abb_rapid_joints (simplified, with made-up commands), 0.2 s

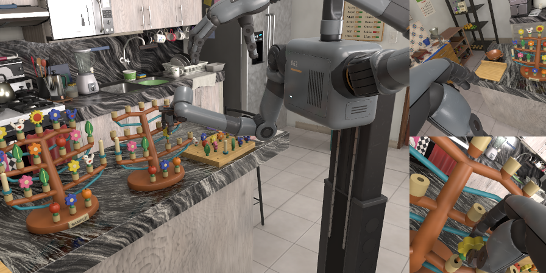R joints 2 12 11 108 -34 -95 70, 451 -508 217, 7 -18 -98, 5 -98 18, 3, tips 16 32 123, 25 59 125, 6 45 67, -13 41 60. L joints 78 100 -40 106 119 -73 27, 531 277 641, -2 -34 -94, -96 26 -7, 96, tips 17 13 122, 29 -106 123, 6 -107 125, -18 -107 121. Torso joints 885. Base. Camera 836 969 743, -33 -88 -35, -93 36 -3
T_ROB_R: MoveAbsJ [2.3,12.2,10.9,107.6,-33.9,-95.4,70.0], v10, fine, tool0;
T_ROB_R: g_MoveTo 3.4;
T_ROB_R: Set_thumb [16.0,31.7,123.5];
T_ROB_R: Set_index [24.5,58.6,125.5];
T_ROB_R: Set_middle [5.6,44.6,66.8];
T_ROB_R: Set_ring [-13.4,41.3,59.7];
T_ROB_L: MoveAbsJ [78.2,99.9,-39.9,106.1,119.3,-73.4,27.0], v10, fine, tool0;
T_ROB_L: g_MoveTo 96.0;
T_ROB_L: Set_thumb [16.9,12.7,122.0];
T_ROB_L: Set_index [29.1,-106.0,123.5];
T_ROB_L: Set_middle [5.6,-106.9,124.6];
T_ROB_L: Set_ring [-18.0,-107.0,121.0];
Set_torso [885.2];
Set_base [0.0,0.0,0.0];

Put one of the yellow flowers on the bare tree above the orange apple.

T_ROB_R: MoveAbsJ [1.8,12.0,10.7,107.2,-34.0,-94.7,70.4], v30, fine, tool0;
T_ROB_R: g_MoveTo 0.0;
T_ROB_R: Set_thumb [17.2,37.4,122.0];
T_ROB_R: Set_index [24.0,52.8,123.5];
T_ROB_R: Set_middle [5.6,44.1,67.2];
T_ROB_R: Set_ring [-13.3,41.4,59.6];
T_ROB_L: MoveAbsJ [78.2,99.9,-39.9,106.1,119.2,-73.4,27.0], v10, fine, tool0;
